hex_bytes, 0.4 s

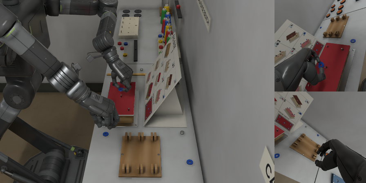R -122 670 750, 0 100 0, 100 0 -3, 18, tips 15 30 125, 24 63 125, 6 63 125, -10 40 66, -22 39 59. L -85 767 1079, -1 100 0, -78 -1 63, 9, tips 18 -29 107, 18 -63 108, 7 -45 63, -10 -43 56, -22 -42 51. Base. Camera 862, -1 58 81, 100 2 0

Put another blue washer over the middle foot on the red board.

8077FF7FD800800800CFC800800800800800800800800800800800800800800800801802804800800800FFF800800800800800800800800800800800800800800800800800800
